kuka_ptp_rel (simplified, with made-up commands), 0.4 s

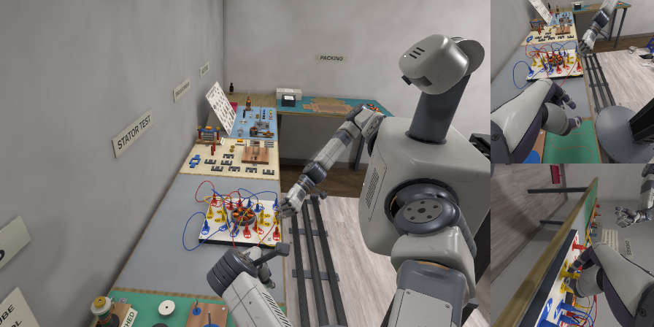R joints 22 82 -72 129 -4 -3 -9, 376 -215 45, 74 13 -66, -17 99 0, 0, tips 16 37 123, 16 58 125, 6 44 66, -10 40 58, -21 39 53. L joints 54 72 -69 121 115 -58 -21, 345 178 156, -45 -21 -87, -42 91 0, 8, tips 15 -31 125, 15 -63 125, 6 -43 74, -10 -40 66, -21 -39 59. Torso joints 719. Base. Camera 300 658 744, 21 -85 -48, -97 -25 3

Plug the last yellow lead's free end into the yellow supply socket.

R: PTP_REL {A1 1.10, A2 0.42, A3 -0.99, A4 0.76, A5 0.27, A6 -0.35, A7 0.14}
R: GRIP(2.7)
R: SET_thumb({thumb_x -4.8, thumb_y -39.0, thumb_z 19.2})
R: SET_index({index_x -8.5, index_y 40.1, index_z 21.9})
R: SET_middle({middle_x 0.0, middle_y 0.0, middle_z 2.7})
R: SET_ring({ring_x 0.2, ring_y -0.3, ring_z 1.2})
R: SET_little({little_x -0.5, little_y -0.7, little_z 1.9})
L: GRIP(7.5)
